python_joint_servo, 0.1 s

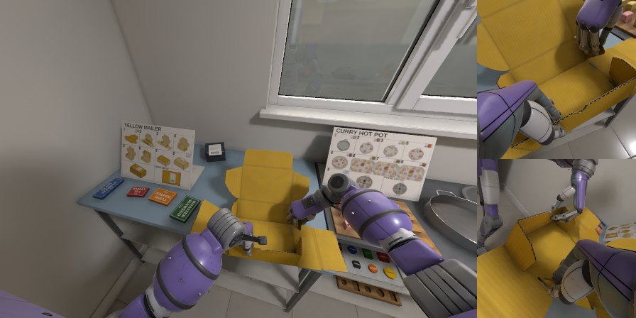R joints 67 22 -47 54 84 -81 -94, 518 -118 831, 6 2 -100, -30 95 0, 0, tips 15 39 123, 20 51 126, 5 52 124, -13 51 122. L joints 24 13 -30 116 10 -89 42, 382 43 835, -24 -22 -95, -97 -4 26, 0, tips 15 -38 124, 22 -51 125, 4 -51 124, -12 -50 122. Torso joints 488. Base. Camera 139 21 1395, 78 19 -60, 24 -97 0
right.servo_j([1.161, 0.387, -0.825, 0.939, 1.462, -1.421, -1.645])
right.gripper.move(0.000)
right.move_thumb(0.015, 0.039, 0.123)
right.move_index(0.020, 0.051, 0.126)
right.move_middle(0.005, 0.052, 0.124)
right.move_ring(-0.013, 0.051, 0.122)
left.servo_j([0.414, 0.228, -0.516, 2.017, 0.166, -1.556, 0.728])
left.gripper.move(0.000)
left.move_thumb(0.015, -0.038, 0.124)
left.move_index(0.022, -0.051, 0.125)
left.move_middle(0.004, -0.051, 0.124)
left.move_ring(-0.012, -0.050, 0.122)
torso.move(0.488)
base.move(0.000, 0.000, 0.000)

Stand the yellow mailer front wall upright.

right.servo_j([1.105, 0.437, -0.806, 1.054, 1.453, -1.365, -1.643])
right.move_thumb(0.019, 0.068, 0.110)
right.move_index(0.019, 0.031, 0.116)
right.move_middle(0.005, 0.044, 0.121)
right.move_ring(-0.012, 0.046, 0.119)
left.servo_j([0.416, 0.210, -0.506, 2.006, 0.152, -1.573, 0.757])
left.move_thumb(0.017, -0.069, 0.108)
left.move_index(0.020, -0.037, 0.118)
left.move_middle(0.004, -0.048, 0.123)
left.move_ring(-0.011, -0.042, 0.117)
